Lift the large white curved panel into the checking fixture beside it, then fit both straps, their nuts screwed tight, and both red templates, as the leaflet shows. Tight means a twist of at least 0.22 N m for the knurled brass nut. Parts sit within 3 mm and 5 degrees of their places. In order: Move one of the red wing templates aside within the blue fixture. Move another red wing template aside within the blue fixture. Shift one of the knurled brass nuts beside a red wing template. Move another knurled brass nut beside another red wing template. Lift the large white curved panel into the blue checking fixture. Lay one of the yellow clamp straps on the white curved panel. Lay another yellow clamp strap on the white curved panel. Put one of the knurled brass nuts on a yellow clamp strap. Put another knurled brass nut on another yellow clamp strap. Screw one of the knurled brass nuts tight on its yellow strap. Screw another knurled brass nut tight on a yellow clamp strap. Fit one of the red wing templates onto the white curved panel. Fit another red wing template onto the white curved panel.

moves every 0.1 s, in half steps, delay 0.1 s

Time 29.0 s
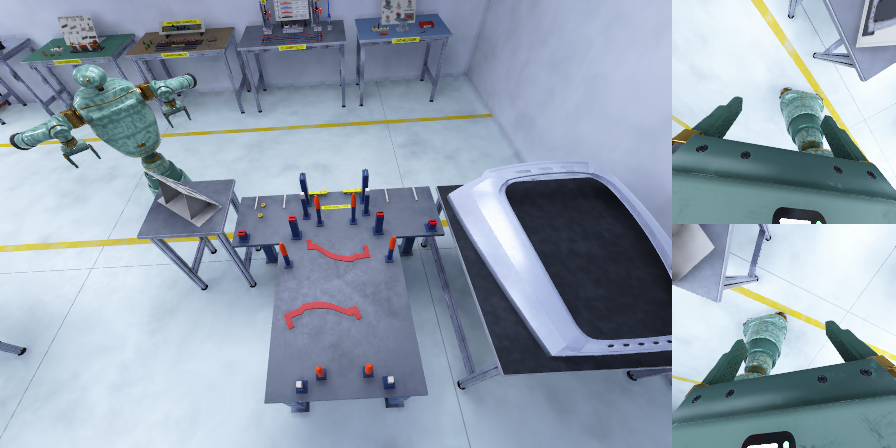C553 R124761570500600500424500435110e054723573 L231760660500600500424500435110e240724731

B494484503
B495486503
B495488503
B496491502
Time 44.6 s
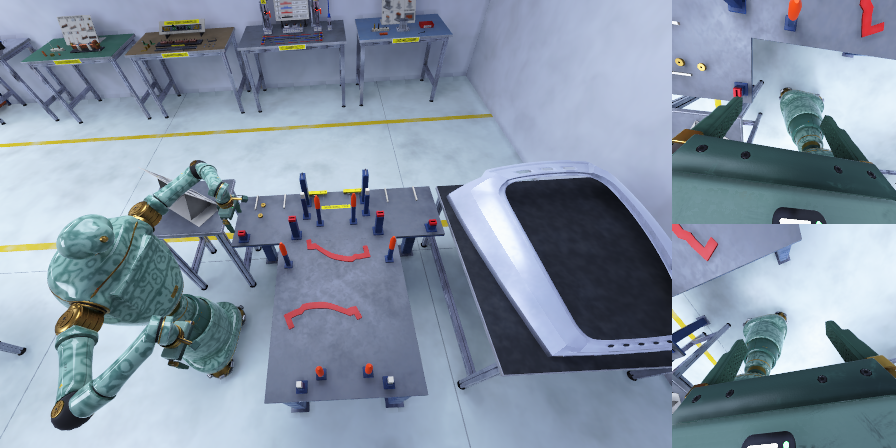C553 R364760312500600500494500400110e312723262 L372760452500600500494500400110e326724505

B525505504
B525505504
B525504504
B524504504
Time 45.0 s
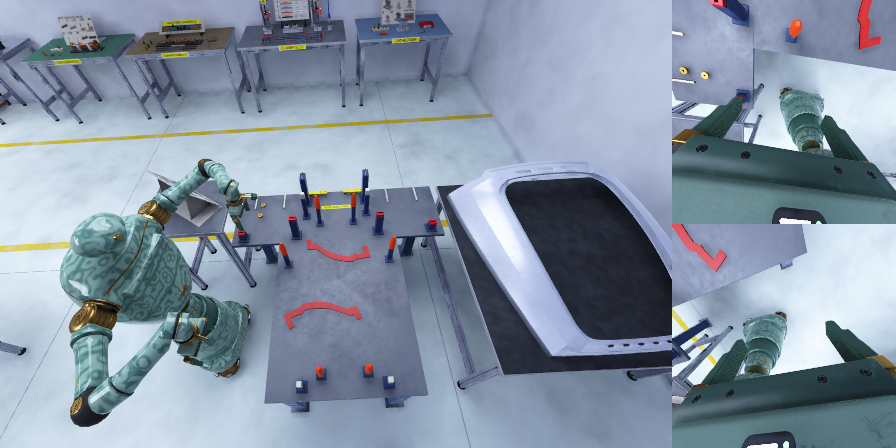C553 R376760314500600499496500400110e324723264 L382760454500600500496500400110e335724507

B523504503
B522504503
B522503503
B521503503
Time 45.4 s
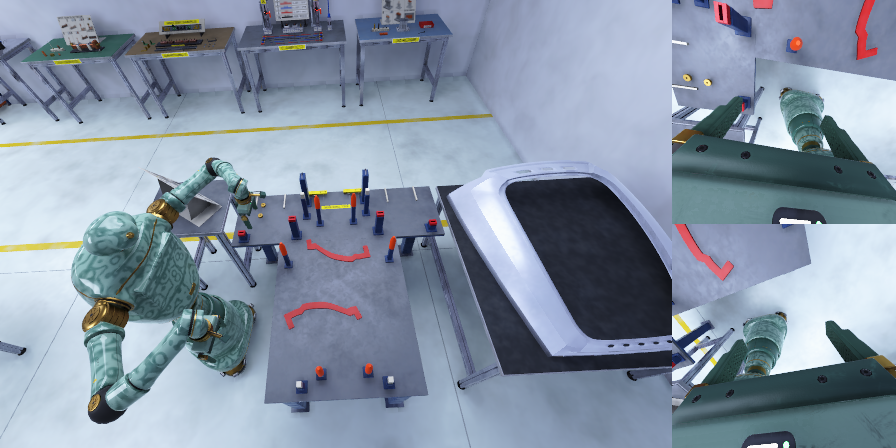C553 R386760317500600500497500400110e335723266 L391760457500600500497500400110e344724509

B521504503
B520504503
B519503503
B518503503
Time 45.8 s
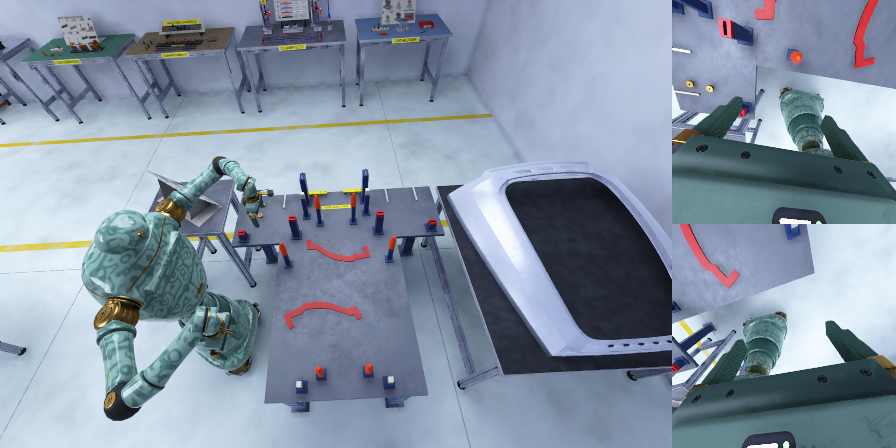C553 R396760319500600500497500400110e345723268 L399761459500600500497500400110e351724511

B518503503
B517503503
B516503503
B515502502
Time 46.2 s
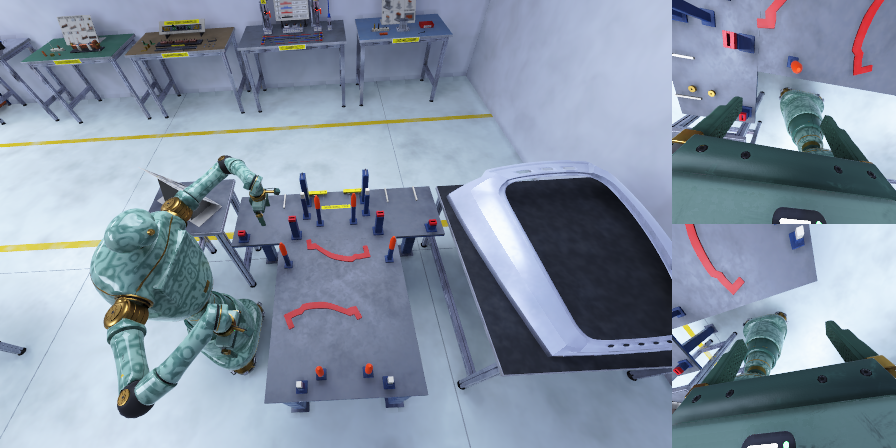C553 R404760321500600500498500400110e354723269 L406761461500600500498500400110e358724513

B515502502
B514502502
B513502502
B512502502
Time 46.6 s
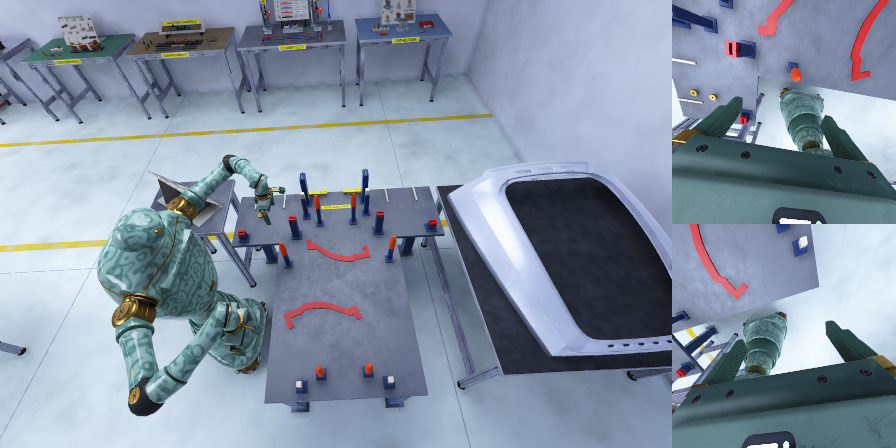C553 R410760322500600500499500400110e361723270 L412760462500600500499500400110e363724514

B511502502
B510502502
B509502501
B509502501
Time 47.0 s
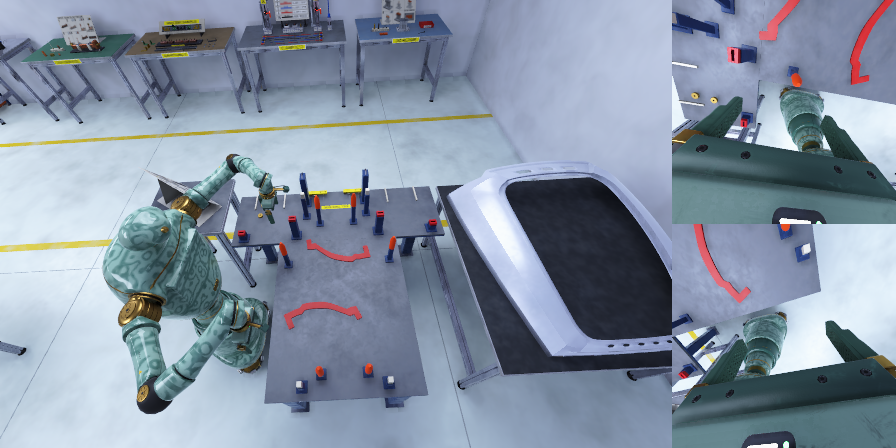C553 R415760323500600500499500400110e366723272 L416760464500600500499500400110e367724515

B508501501
B507501501
B506501501
B505501501
